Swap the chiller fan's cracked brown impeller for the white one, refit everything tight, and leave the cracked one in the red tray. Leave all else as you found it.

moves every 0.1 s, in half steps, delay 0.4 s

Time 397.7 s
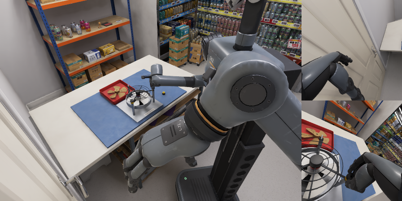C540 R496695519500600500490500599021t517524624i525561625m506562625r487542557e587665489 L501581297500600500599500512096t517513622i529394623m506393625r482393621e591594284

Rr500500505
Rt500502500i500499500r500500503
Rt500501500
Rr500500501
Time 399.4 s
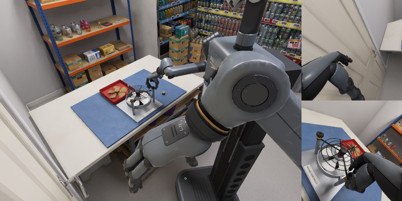C540 R495695519501600501407501536031t517523623i526570625m506570625r487540567e606645510 L502581297499600500599500512096t517513622i529394623m506393625r482393621e591594284

R500500500498426501500e442444534
R500498500498426501500
R501496502498422501500
R501496502498408501500
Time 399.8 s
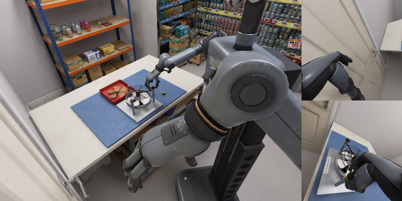C540 R495694518500600501405501469031t517523623i526570625m506570625r487540567e601617531 L501581297500600500599500512096t517513622i529394623m506393625r482393621e591594284

R503498500500394500500
R500498500500388500500
R498498501499390498500
R498498501499388498500e406514492
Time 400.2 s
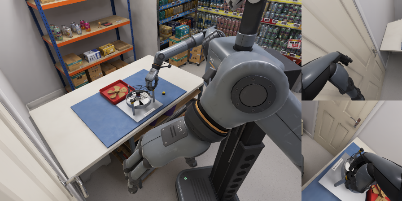C540 R495695518500600501437500422031t517523623i526570625m506570625r487540567e590611536 L501581296500600500599500512096t517513622i529394623m506393625r482393621e591594284

R500496503500392500500t500503500i500497500m500496500
R500496503502412499500t500505500i500495500m500494500
R501498502502434499500
R501500502502464499500t500504500i500495500m500494500
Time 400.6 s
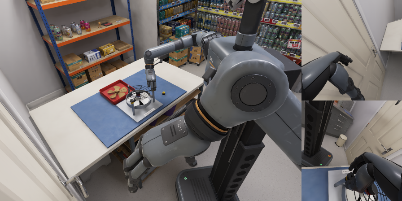C540 R495695518499600500514500401031t517523623i526570625m506570625r487540567e573617537 L501581297500600500599500512096t517513622i529394623m506393625r482393621e591594284

Rt500499500i500495500m500494500
Ri500495500m500494500
R500500500500506500500i500495500m500500499
R500500500500528500500t500501500i500499500m500498499
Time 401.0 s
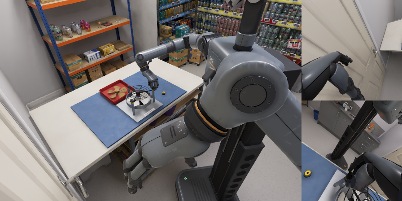C540 R495695517500600500567500426022t517526624i525566625m506565625r487540567e559619535 L501581296500600500599500512096t517513622i529394623m506393625r482393621e591594284

R499500498500554500500t501509498i500498499m500495498r500500499
R499500498500582500500t501515497i500495498m500492497r500500497
R500500500500602500500e571478515
R500500500500608500500t501514497i499493498r500500497
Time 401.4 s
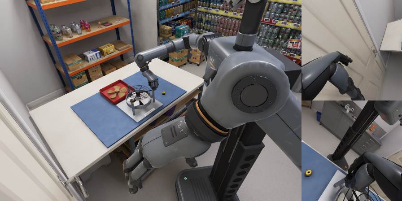C540 R495695517500600500565500424020t517525624i525561625m506562625r487540567e558620535 L501581296500600500599500512096t517513622i529394623m506393625r482393621e591594284

R502500499500610500500t502515496m500492497r500500497
R502502499500610500500t502517495i499491497m500491496r500500497
R501504502499608498500t502518495r500500497
R501502502500596500500r500500497
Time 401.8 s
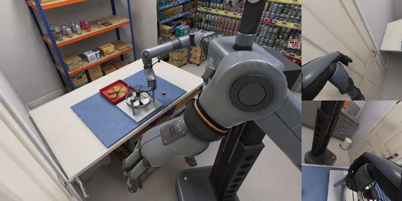C540 R495695518500600500506500400017t517528624i525561625m506560625r487540564e569617537 L501581297500600500599500512096t517513622i529394623m506393625r482393621e591594284

R501504502502584499500e554480492
R500504500500578500500m500490496r500501498e558518481
R500502500500576500500e563560466
R500500500500574500500
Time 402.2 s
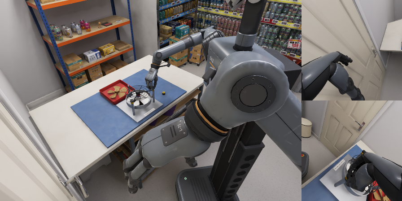C540 R495694518501600500432500427016t516528623i525561625m506561625r487540560e588611537 L501581296500600500599500512096t517513622i529394623m506393625r482393621e591594284

R499500498501580502500r500501499
R497500500503594500500
R498500501502606499500
R498500501502612499500
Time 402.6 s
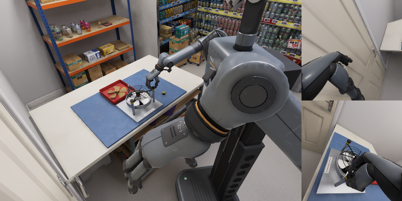C540 R495694519501600499403500476016t516528623i525561625m506560625r487541558e600614533 L501582297500600500599500512096t517513622i529394623m506393625r482393621e591594284

R497500503502612499500
R497500503502610499500
R500498503502604499500
R500498500502584499500t502518494m500492497r500501499
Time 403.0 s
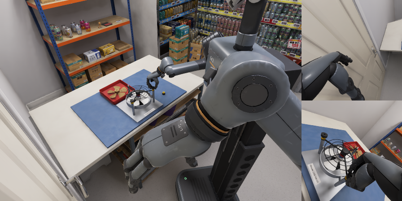C540 R495695519500600499412500547016t517528624i525561625m506560625r487542557e607641513 L502581296500600500599500512096t517513622i529394623m506393625r482393621e591594284

R500498500502558499500t501511497i500495498m500495498e443528465
R500498500502528499500t500502500i500499500m500499500r500499500
Rt500499500i500501500m500501500r500499501
Rt500499500i500501500
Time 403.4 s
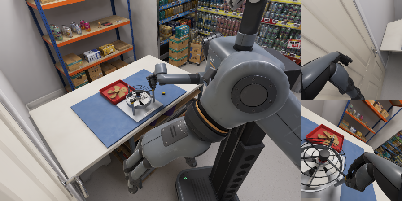C540 R496695519499600500472500596016t517528624i525561624m506560625r487542557e594661494 L501581296500600500599500512096t517513622i529394623m506393625r482393621e591594284

Rt501498500i500502500m500502500
Rt500498500i500502500m500502500
Rt500495500i501507500m500509499r500499503
Rt500497500r500499505
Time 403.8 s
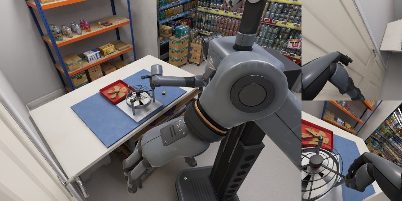C540 R496695519500600501491499600020t516526624i525562625m506561625r487542557e587665489 L501581297500600500599500512096t517513622i529394623m506393625r482393621e591594284

Rt500499500r500498506
Rt500501500m500502500r500499505
Rr500500504
Rt500501500r500500503
hold
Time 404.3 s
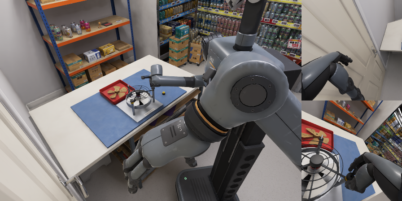C540 R496695518500600501490499600031t516522624i525569625m506569624r487541560e587665489 L501581297500600500599500512096t517513622i529394623m506393625r482393621e591594284

hold
R500502500500474500500
R500502500500446500500
R500500500498418501500e571452560
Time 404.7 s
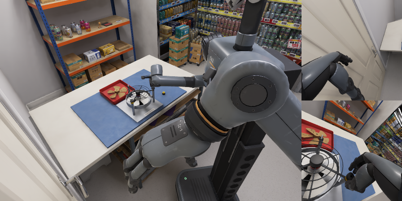C540 R496695518500600501490499600031t517523624i526570625m506571624r487540566e587665489 L501581297500600500599500512096t517513622i529394623m506393625r482393621e591594284

R500500500498400501500
R502498499498390501500
R500498497498388501500e552400596
R500498497498388501500
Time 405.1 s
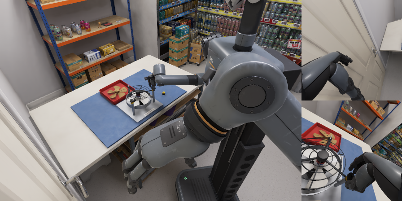C540 R496695518500600501471499596031t517523624i526570625m506571624r487540567e592662492 L501582296500600500599500512096t517513622i529394623m506393625r482393621e591594284

R500500497498390501500
R499500498498404501500
R500498500498416501500
R500498500498422501500e441402557
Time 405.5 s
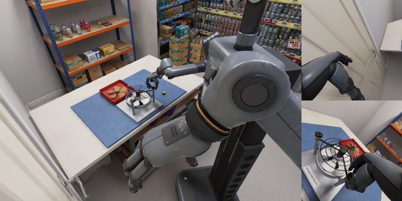C540 R495695519501600500407501538031t517523624i526570625m506571624r487540567e606645510 L502581297499600500599500512096t517513622i529394623m506393625r482393621e591594284

R501500502498424501500e441444533
R502498499498422501500
R503498500498414501500
R501498502498402501500
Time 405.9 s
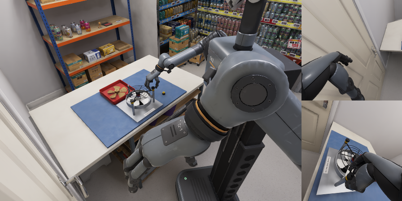C540 R495695519501600501405501469031t517523624i526570625m506571624r487540567e601617531 L501581297500600500599500512096t517513622i529394623m506393625r482393621e591594284

R500498500497392500500
R500498500499388498500
R500498500500388500500
R501498502500388500500
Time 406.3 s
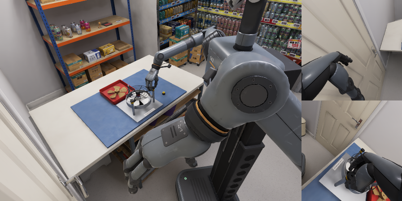C540 R495695518500600501440500420031t517523624i526570625m506571624r487540567e590611536 L501581296500600500599500512096t517513622i529394623m506393625r482393621e591594284

R500496503500394500500t500505500i500495500m500496500e419510489
R500496503502414499500t500506500m500495500
R501498502502440499500t500506500i499495500m500495500
R503500500502472499500t500500499i499495500m500495500
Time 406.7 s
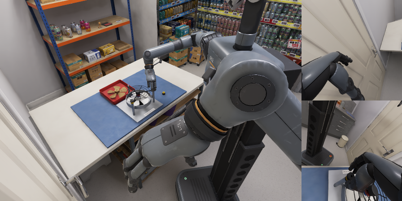C540 R495695517499600500518500402031t517523624i526570625m506571624r487540567e572617537 L501581297500600500599500512096t517513622i529394623m506393625r482393621e591594284

R503500500502492499500t500499499i499495500m500495500
Ri499494500m500495500
R500498500500510500500i500500499m500495500
R497500500500534500500m500495500
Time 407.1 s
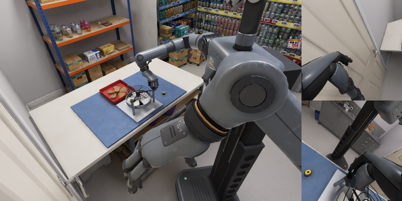C540 R495695517499600500568500426022t517527624i525565625m506566624r487540567e559619535 L501581297500600500599500512096t517513622i529394623m506393625r482393621e591594284

R498500501500560500500t501507499i500495499m500498499
R500500500500586500500t501513497i499491498m500497497r500500497
R500500500500604500500t502518495i499488497m500493496
R503500500500612500500t503518495r500500497
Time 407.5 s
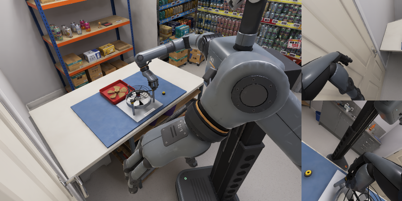C540 R495695517500600500564500423020t516524623i525562625m506560625r487540567e558619535 L501581296500600500599500512096t517513622i529394623m506393625r482393621e591594284

R503500500499614498500m500492497r500500497e593472506
R503502500499614498500t504518496r500500497
R503502500502606499500r500500497
R504502502502594499500r500500497
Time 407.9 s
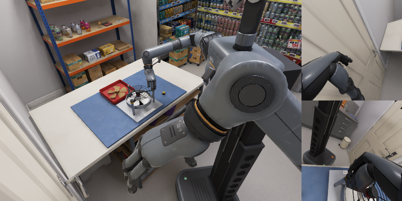C540 R495695518500600500503500400017t515527623i525561625m506560624r487540564e570617537 L501581297500600500599500512096t517513622i529394623m506393625r482393621e591594284

R503504500500582500500e557492490
R503504500500578500500i499488496r500501498e565532477
R503502497500576500500e569572461
R500502497500576500500
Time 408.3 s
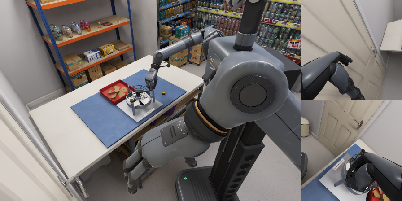C540 R494695518501600501430501429017t515527623i525561625m506560624r487540560e588610537 L501581296500600500599500512096t517513622i529394623m506393625r482393621e591594284

R500500497501586502500r500501499
R499500498501600502500
R499500498501608502500
R499500498502612499500t503518495r500501499
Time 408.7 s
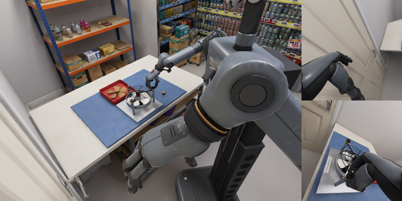C540 R495695519501600500402501478017t516527623i525561625m506560624r487541558e600615532 L501581297500600500599500512096t517513622i529394623m506393625r482393621e591594284

R497500500502612499500
R497500500502612499500
R497498500502602499500
R497498500502582499500e426544446
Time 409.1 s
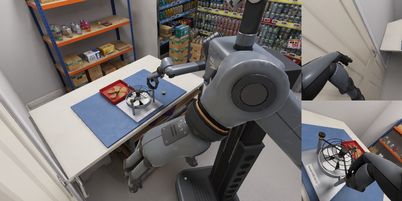C540 R496695519500600500414500550017t516527624i525561625m506559624r487542557e607643512 L502581297500600500599500512096t517513622i529394623m506393625r482393621e591594284

R497498500502554499500t502510498i500495499m500497499
R496498498500524500500t501500500i500501500m500499500
Rt501499500m500501500
Rt501499500i500502500
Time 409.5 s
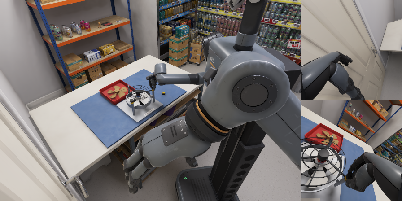C540 R496695519500600499473501596017t516527624i525560625m506559624r486543556e594661493 L501581297499600500599500512096t517513622i529394623m506393625r482393621e591594284

Rt501499500i500502500m500502499
R499500498t500498500i500503500m500502500
Rt501495500i501508500m500510500r500499504
Rt501497500m500510500r500499505
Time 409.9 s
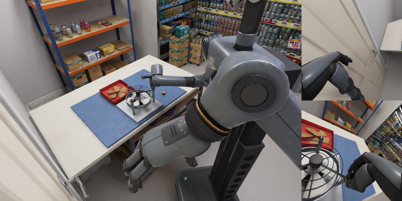C540 R496695519500600499490500599020t515524624i525562625m506561625r486543556e587664489 L502581297499600500599500512096t517513622i529394623m506393625r482393621e591594284

Rt501500500m500507500r500499505
Rt500502500m500501500r500499505
Rt500502500r500499505
Rr500499504
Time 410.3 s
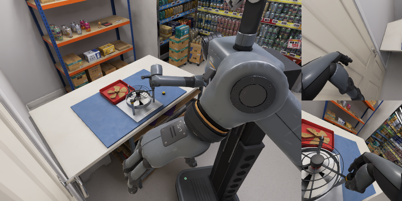C540 R496695518500600500490500599030t516521624i525568625m506567625r487542559e587665489 L501582296500600500599500512096t517513622i529394623m506393625r482393621e591594284

Rt500501500
hold
hold
R500500500500476500500
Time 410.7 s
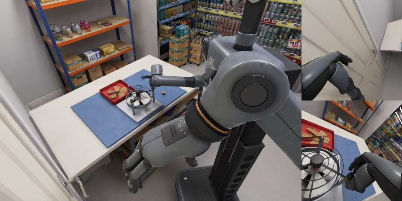C540 R496695518500600500490500599032t517522624i526571625m506571625r487541565e587665489 L501581297500600500599500512096t517513622i529394623m506393625r482393621e591594284

R500500500500446500500
R501500502501418502500e572454562
R500500500501400502500
R502498499500390500500
R500498497498388501500e555398596
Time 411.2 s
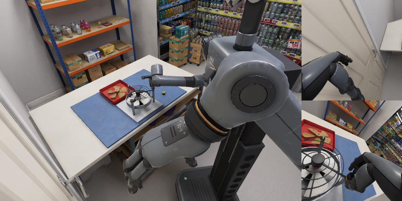C540 R496695518500600499483501599031t517523624i526571625m506570625r487540566e588664490 L501581296500600500599500512096t517513622i529394623m506393625r482393621e591594284

R500498497497388503500
R500500497498390501500
R499500498498404501500
R500498500498418501500
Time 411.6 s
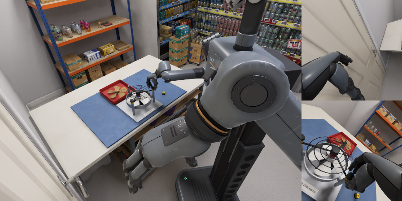C540 R495695519501600501423500564031t517523624i526571625m506570625r487540566e604651505 L502581297500600500599500512096t517513622i529394623m506393625r482393621e591594284

R500498500498422501500e441402557
R503500500498422501500e440444534
R502498499498420501500
R501498502498414501500
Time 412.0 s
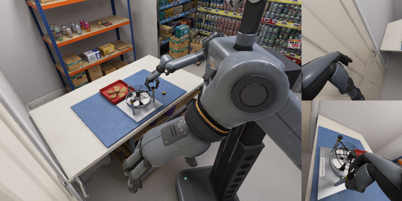C540 R495695519501600501400501499031t517523624i526571625m506570625r487540566e604625527 L501581297500600500599500512096t517513622i529394623m506393625r482393621e591594284

R500496500498402501500
R500498500497392500500
R501498502499388498500
R501498502500388500500
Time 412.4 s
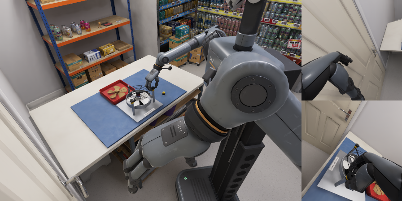C540 R495695518500600501422501437031t517523624i526571625m506570625r487540566e593610536 L501582297500600500599500512096t517513622i529394623m506393625r482393621e591594284

R500498500500388500500e410512491
R498496501500396500500t500505500i499494500m500496500
R500496503502416499500t500506500i499493500m500495500
R501498502502440499500i499493500m500495500
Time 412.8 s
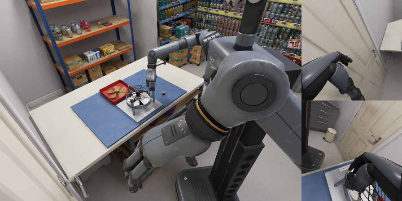C540 R495695518500600500488500401031t517523624i526571625m506570625r487540566e576616537 L501581297499600500599500512096t517513622i529394623m506393625r482393621e591594284

R501500502500470497500t500500499i499493500m500495500
Rt500499499i499493499m500495500
R500500500500500500500m500495500
Rt500504499m500498499
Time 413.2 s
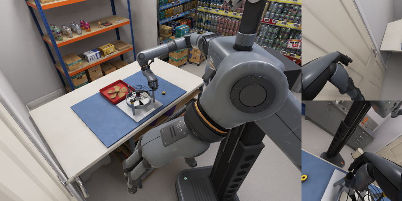C540 R495695517499600500558500419024t517526624i525566625m506567625r487540566e560619535 L501582296500600500599500512096t517513622i529394623m506393625r482393621e591594284

Rt502524493i499487495m500491495r500500498
Rt505540483i498478491m500483491r500500497
Rt506546476i498474488m500478488
R499498498i498474487r500500497
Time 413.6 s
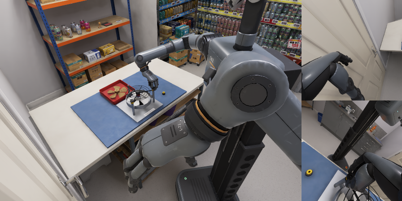C540 R495695517500600500568500427020t517525623i525561625m506562625r487540566e558620535 L501581297500600500599500512096t517513622i529394623m506393625r482393621e591594284

R500498497500520500500t506545476i498473487m500477488r500500497
R499498496500546500500t505541479i498475488m500479489r500500497
R499498496500572500500t507545475i498473487m500477487r500500497
R497500497500594500500
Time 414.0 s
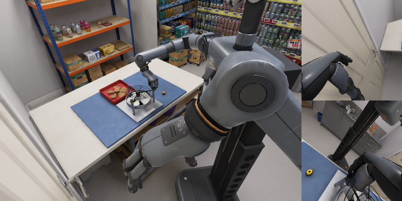C540 R495695518500600500568500427014t517529623i525559625m506561624r487540564e558620535 L501581297500600500599500512096t517513622i529394623m506393625r482393621e591594284

R497500497500606500500r500501497e578476514
R497500497500608500500i498474487
R497500500500608500500
R497500500500606500500r500501499
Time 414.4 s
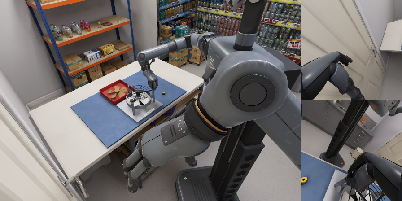C540 R496695518500600500542500409014t516529623i525559625m506561624r487540560e564619536 L501581297500600500599500512096t517513622i529394623m506393625r482393621e591594284

R496500501500588500500
R497502503500568500500
R498502504502556499500
R498502504502554499500
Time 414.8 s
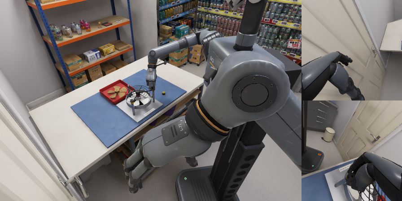C540 R495695518500600500464500407014t516529623i525559625m506562624r487541557e582614537 L502581297500600500599500512096t517513622i529394623m506393625r482393621e591594284

R498502504500554500500
R500502506500552500500
R498500504500552500500
R497500505500552500500t511545475i498475488m500476487r500501500 L500498503
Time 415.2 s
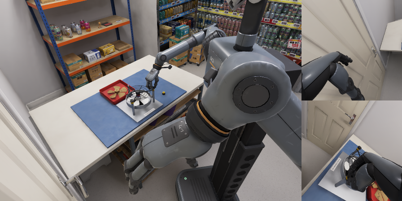C540 R495695518500600500420500439014t515529623i525558625m506562624r487542557e592608537 L502581296500600500599500512096t517513622i529394623m506393625r482393621e591594284

R497500505502552499500
R497500505502554499500
R497498505502554499500
R497498505502552499500 L501500502
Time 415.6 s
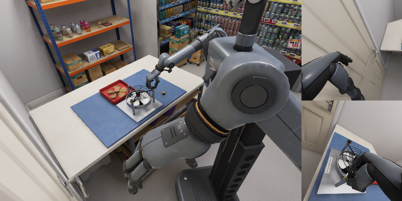C540 R495695518500600499403500474014t514529623i524558625m506562624r487542557e599612533 L501582296500600500599500512096t517513622i529394623m506393625r482393621e591594284

R497498505503542500500
R497498505503528500500
R498498507502520499500t514546474
R498498507502518499500
